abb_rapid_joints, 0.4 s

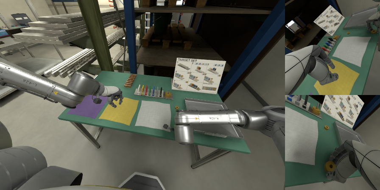R joints 61 48 -85 128 -148 102 -56, 448 -173 16, 1 0 -100, 87 -50 1, 30, tips 14 25 134, 25 71 136, 6 71 136, -11 45 62. L joints 116 84 -147 144 18 -28 87, 471 226 201, 0 -1 -100, -83 56 0, 7, tips 16 -34 134, 17 -68 135, 7 -47 80, -11 -43 71. Torso joints 732. Base. Head 10 44. Camera 135 15 634, 71 13 -70, 18 -98 0
T_ROB_R: MoveAbsJ [61.2,48.1,-84.7,128.0,-147.8,101.6,-56.0], vmax, fine, tool0;
T_ROB_R: g_MoveTo 29.9;
T_ROB_R: Set_thumb [14.4,25.1,134.3];
T_ROB_R: Set_index [25.4,71.5,135.6];
T_ROB_R: Set_middle [6.1,70.9,135.7];
T_ROB_R: Set_ring [-10.9,44.7,62.3];
T_ROB_L: MoveAbsJ [116.3,84.0,-146.6,144.3,18.1,-27.8,86.6], vmax, fine, tool0;
T_ROB_L: g_MoveTo 6.9;
T_ROB_L: Set_thumb [15.9,-34.2,134.3];
T_ROB_L: Set_index [17.0,-67.7,135.4];
T_ROB_L: Set_middle [7.1,-47.0,80.0];
T_ROB_L: Set_ring [-10.8,-43.5,71.3];
Set_torso [732.0];
Set_base [0.0,0.0,0.0];
Set_head [10.1,44.0];

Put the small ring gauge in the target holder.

T_ROB_R: MoveAbsJ [63.9,48.2,-86.5,128.0,-145.9,100.7,-54.4], vmax, fine, tool0;
T_ROB_R: g_MoveTo 14.9;
T_ROB_R: Set_thumb [15.3,46.0,128.5];
T_ROB_R: Set_index [24.3,62.7,133.4];
T_ROB_R: Set_middle [5.9,60.5,132.2];
T_ROB_R: Set_ring [-10.9,46.1,60.4];
T_ROB_L: MoveAbsJ [116.5,84.1,-146.7,144.3,18.2,-27.8,86.5], vmax, fine, tool0;
T_ROB_L: g_MoveTo 6.5;
T_ROB_L: Set_thumb [16.0,-33.8,133.9];
T_ROB_L: Set_index [16.9,-67.6,135.4];
T_ROB_L: Set_middle [7.1,-46.2,79.4];
T_ROB_L: Set_ring [-10.8,-43.5,71.4];
Set_base [-0.1,-0.1,0.0];
Set_head [10.1,44.2];
